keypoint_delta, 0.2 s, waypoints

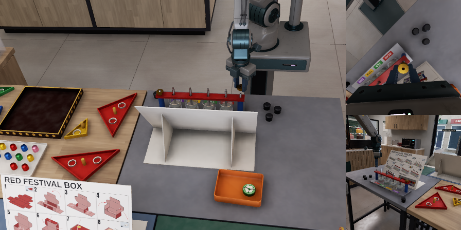R 161 1048 1215, 1 100 1, 69 0 -73, 27. Base. Camera 1202, -7 69 72, 99 10 0

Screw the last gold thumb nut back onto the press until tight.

R499511498519499482482499520 B500500500
